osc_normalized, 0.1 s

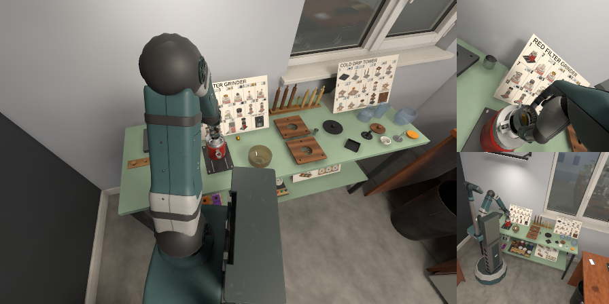R 56 -500 195, 0 0 -100, -4 -100 0, 27, tips 15 17 124, 15 75 125, 7 45 63. Base. Head -86 54. Camera -55 101 861, 4 -58 -81, -100 -7 0

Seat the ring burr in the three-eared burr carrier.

[-0.001, 0.003, -0.034, 0.000, 0.000, 0.000, 0.76, 0.000, 0.000, 0.000, 0.000, 0.000, 0.000, 0.000, 0.000, 0.000, 0.000, 0.000, 0.000, 0.000, 0.000]
